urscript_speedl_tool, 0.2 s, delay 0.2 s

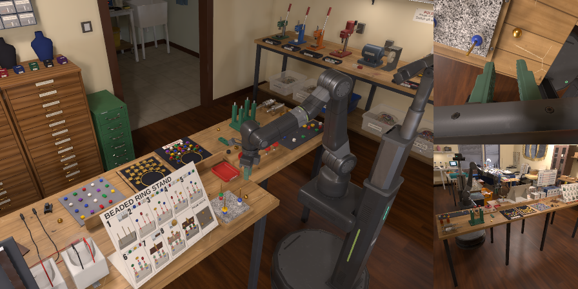R 145 905 1096, 0 100 0, 42 0 91, 26. Base. Camera 1065, 1 56 83, 100 -1 0

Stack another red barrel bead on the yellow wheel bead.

speedl(in_tool([-0.051, 0.281, 0.023, 0.00, 0.00, 0.00]), a=5)
rq_move(195)
set_base([0.000, 0.000, 0.00])
